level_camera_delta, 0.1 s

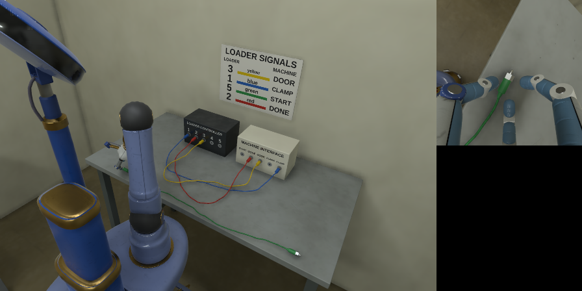R -401 828 1069, -35 88 32, 52 -10 85, 35, tips 0 -25 146, 22 13 147, -22 13 146. Base. Camera 874, 2 55 83, 100 -3 0

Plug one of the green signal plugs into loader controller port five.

R498500501500500501501t500500499i500500500m500500500 B500500500
